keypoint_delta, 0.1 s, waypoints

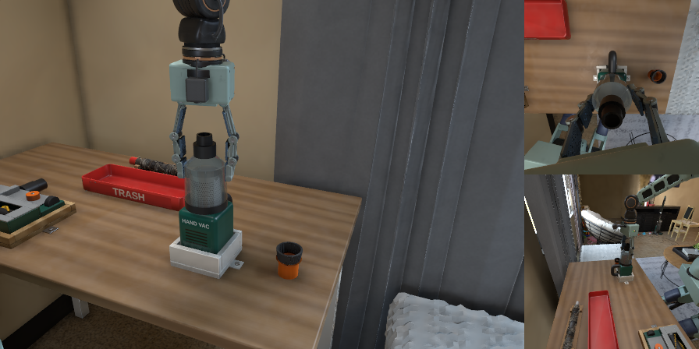R -93 257 637, 0 100 0, 100 0 -9, 72. Base. Camera 448, 1 39 92, 100 -3 0

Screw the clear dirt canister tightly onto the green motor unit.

R500502498524500545478501455 B501500500
